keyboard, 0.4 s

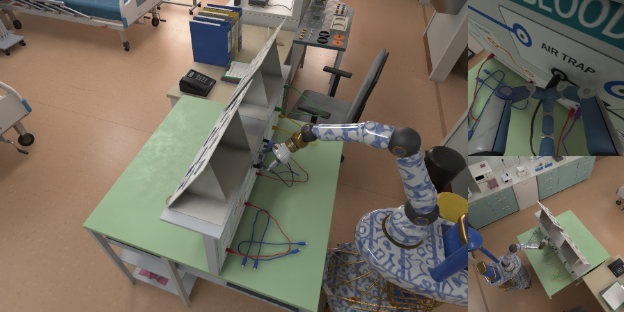R 112 961 774, -74 65 -19, 9 37 92, 0, tips 0 -7 133, 6 4 130, -6 8 134. Base. Camera 1185, 0 75 66, 100 0 0

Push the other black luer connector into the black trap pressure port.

> a1 r1 s1 thumb 0 -4 3 index 4 3 5 middle -5 2 5
